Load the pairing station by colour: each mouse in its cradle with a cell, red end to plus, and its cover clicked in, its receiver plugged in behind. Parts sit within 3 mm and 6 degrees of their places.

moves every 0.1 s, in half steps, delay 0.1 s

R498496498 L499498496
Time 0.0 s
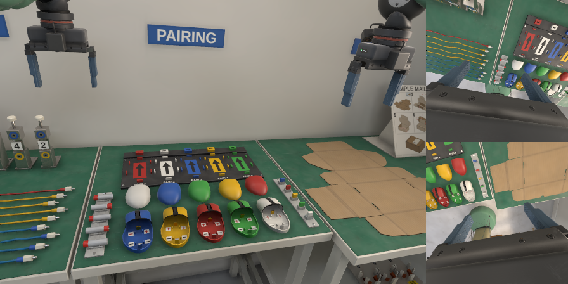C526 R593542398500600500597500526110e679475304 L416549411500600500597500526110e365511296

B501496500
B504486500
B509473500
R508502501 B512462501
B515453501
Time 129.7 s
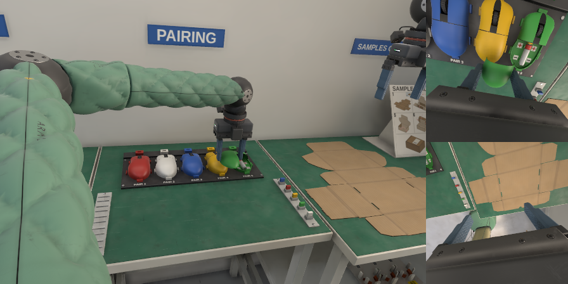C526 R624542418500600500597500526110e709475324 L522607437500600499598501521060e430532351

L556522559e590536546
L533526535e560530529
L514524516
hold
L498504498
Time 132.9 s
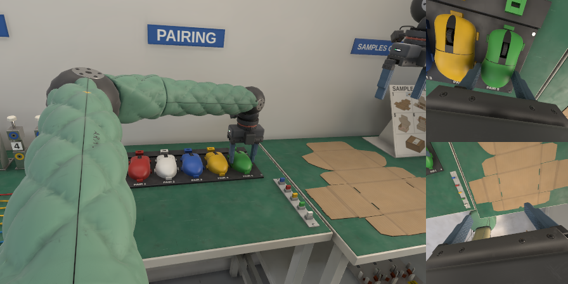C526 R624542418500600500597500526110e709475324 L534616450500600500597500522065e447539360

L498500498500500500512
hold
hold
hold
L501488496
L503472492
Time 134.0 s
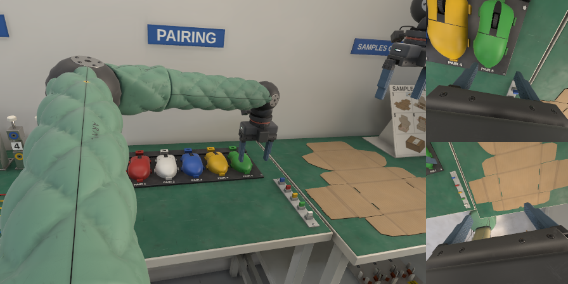C526 R624542418500600500597500526110e709475324 L545609440500600500598500522077e448534360

L586500412e538500514
L581504417498498498500e538504514
L567508429
L548514449
L529518468500500500500
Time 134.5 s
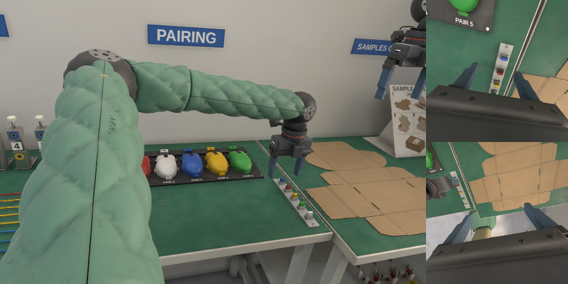C526 R624542418500600500597500526110e709475324 L565610421500600500597500523077e454531362

L512516486
hold
hold
hold
hold
L499496496500500500460
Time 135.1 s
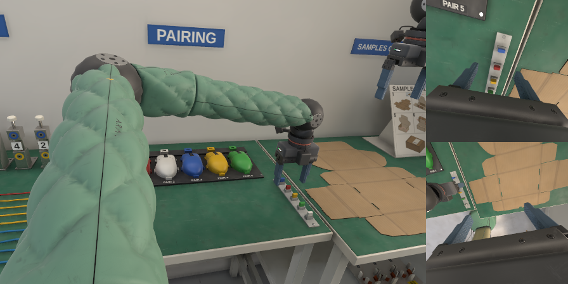C526 R624542418500600500597500526110e709475324 L568613418500600500597500523077e456533363

L498496498500500500460
L498498498500500500460
L498498498500500500471
hold
hold
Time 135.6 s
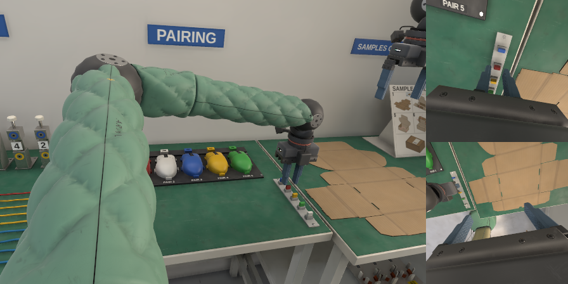C526 R624542418500600500597500526110e709475324 L568613418500600500597500523025e456533363

L498502498
L500514498
L500522498
L498520498
L498512498
L498504498
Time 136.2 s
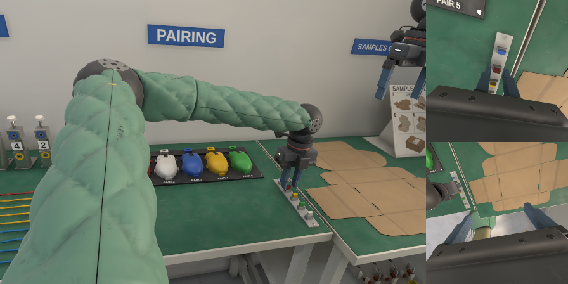C526 R624542418500600500597500526110e709475324 L568617418500600499597500523025e457535363

hold
hold
L498498498500500500475
hold
hold
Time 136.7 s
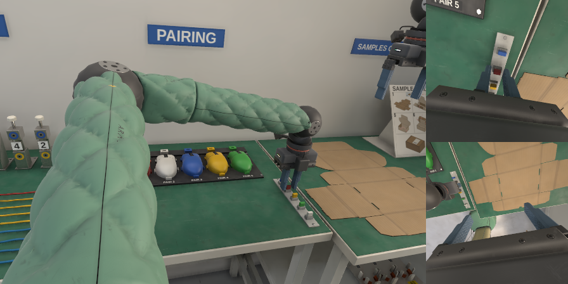C526 R624542418500600500597500526110e709475324 L568618418500600499597500523024e457536363

hold
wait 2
L500492498
L500476498
L494456499e504480499
L473442506
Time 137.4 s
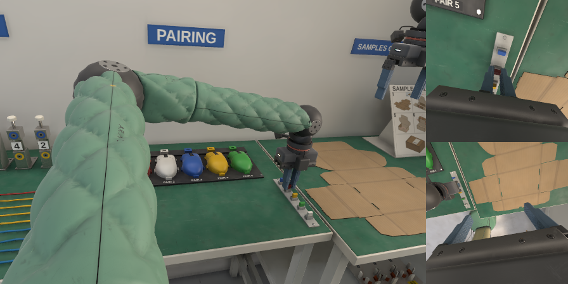C526 R624542418500600500597500526110e709475324 L568617418500600499597500523014e457535363

L445438516
L409454527498500500500
L384474533e435504476
L371490537496500501500e433510474
L368494541496500501500e439512475
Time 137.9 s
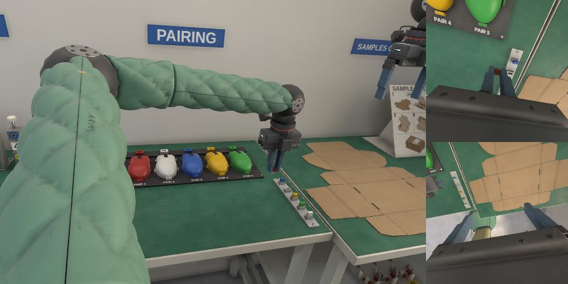C526 R624542418500600500597500526110e709475324 L555606422500600499597500523014e445530358

L371498539494500501500e445516476
L369498539496500501500e449516476
L369496539496500501500e453518477
L369496539496500501500e461516480
L367498539494500501500e466518483
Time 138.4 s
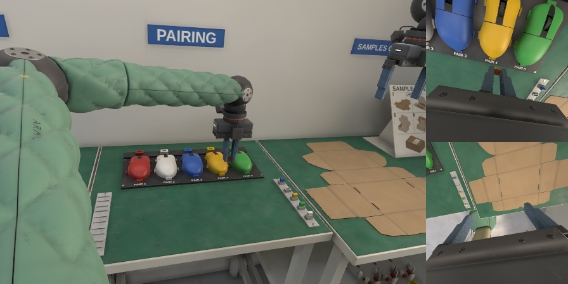C526 R624542418500600500597500526110e709475324 L518605434499600494597502523014e428531350

L371498537495500503500e474516486
L371496539495500503500e479516489
L369496539496500501500e481522491
L369496539496500501500e487520494
L369498539496500501500e494520499
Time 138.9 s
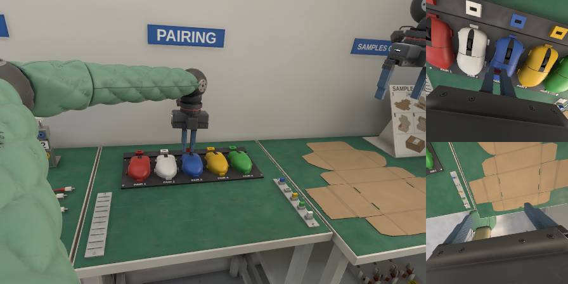C526 R624542418500600500597500526110e709475324 L485605444498599489597504523014e418534344

L371498539496500501500e503522507
L371500539496500501500e507522507
L386512533e512526514
L409520527500500502500e516530517
L445528514e517530519
